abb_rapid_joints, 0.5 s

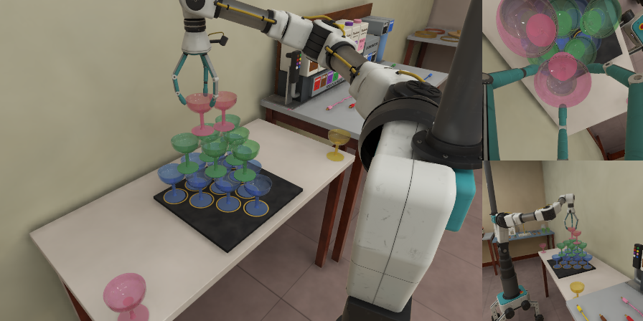R joints 102 54 -80 90 96 -108 -67, 609 -373 374, -1 0 -100, -25 97 1, 85, tips 0 -49 199, 43 24 199, -42 25 199. Torso joints 344. Base. Camera 64 422 771, 38 -75 -55, -89 -45 0
MoveAbsJ [101.9,54.2,-80.0,90.4,96.0,-107.8,-66.9], vmax, fine, tool0;
g_MoveTo 85.2;
Set_thumb [0.0,-48.7,199.3];
Set_index [43.0,24.2,199.3];
Set_middle [-42.2,24.6,199.4];
Set_torso [344.0];
Set_base [0.0,0.0,0.0];

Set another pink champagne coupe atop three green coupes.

MoveAbsJ [101.8,54.3,-80.0,90.6,95.6,-107.5,-66.9], vmax, fine, tool0;
g_MoveTo 70.6;
Set_thumb [0.0,-43.1,198.9];
Set_index [35.6,19.2,198.4];
Set_middle [-35.8,20.7,199.1];
